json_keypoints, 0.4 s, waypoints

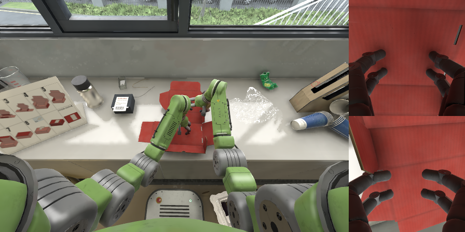R 611 -121 71, 29 24 -92, 3 96 26, 46, tips 18 -31 130, 18 31 131, -18 31 131, -18 -31 131. L 483 -20 18, 1 -1 -100, 3 100 -1, 72, tips 18 44 146, 18 -44 147, -18 -44 147, -18 45 147. Base. Head 1 56. Camera 101 2 739, 56 1 -83, 2 -100 0
{"right": {"points": [576.5, -150.4, 182.4, 610.6, -152.8, 62.8, 612.3, -89.5, 80.0], "thumb": [18.3, -30.8, 130.4], "index": [18.4, 30.8, 131.1], "middle": [-18.4, 31.2, 130.9], "ring": [-18.4, -31.1, 130.7]}, "left": {"points": [482.0, -18.7, 137.7, 484.7, 26.3, 17.3, 481.5, -66.0, 18.2], "thumb": [18.0, 44.5, 146.4], "index": [18.4, -44.0, 147.1], "middle": [-18.4, -44.3, 146.7], "ring": [-18.4, 44.7, 146.6]}, "base": [0.0, 0.0, 0.000], "head": [0.017, 0.979]}

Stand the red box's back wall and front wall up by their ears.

{"right": {"points": [499.3, -156.9, 194.2, 539.9, -150.6, 76.8, 542.0, -88.9, 99.1], "thumb": [18.5, -30.8, 130.4], "index": [18.4, 30.7, 131.2], "middle": [-18.4, 31.4, 131.0], "ring": [-18.4, -30.7, 131.1]}, "left": {"points": [480.8, -18.1, 124.9, 483.2, 31.2, 4.8, 479.6, -68.1, 5.1], "index": [18.4, -51.1, 147.5], "middle": [-18.4, -44.1, 146.8], "ring": [-18.4, 38.6, 147.5]}, "base": [-0.1, 0.0, 0.000]}
